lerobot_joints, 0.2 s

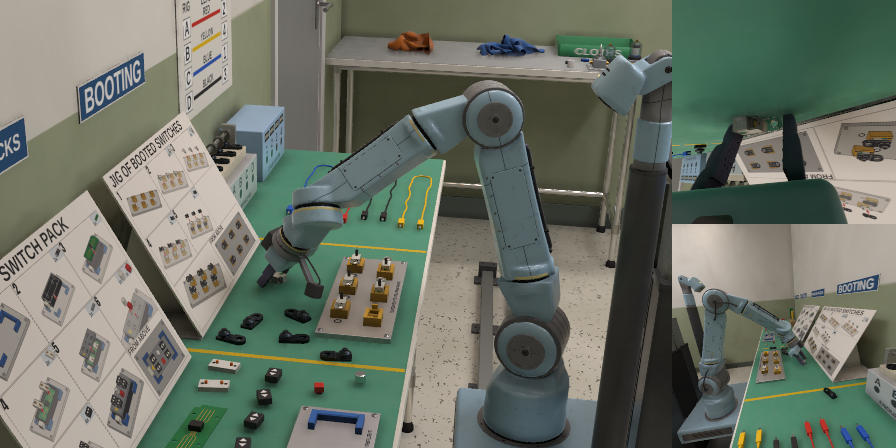R joints 14 10 23 119 -56 35 62, 539 -1 16, 52 -24 -82, 43 90 1, 47. Torso joints 236. Base. Camera 195 1543 730, 13 -92 -36, -99 -15 2
{"j1.pos": 13.8, "j2.pos": 9.9, "j3.pos": 23.1, "j4.pos": 118.6, "j5.pos": -56.4, "j6.pos": 35.1, "j7.pos": 62.0, "grip.pos": 66, "t1.pos": 235.8, "forward.pos": 0.0, "left.pos": 0.0, "turn_left.pos": 0.0}

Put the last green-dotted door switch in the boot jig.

{"j1.pos": 13.8, "j2.pos": 9.9, "j3.pos": 23.1, "j4.pos": 118.6, "j5.pos": -56.4, "j6.pos": 35.1, "j7.pos": 62.0, "grip.pos": 10, "t1.pos": 235.8, "forward.pos": 0.0, "left.pos": 0.0, "turn_left.pos": 0.0}
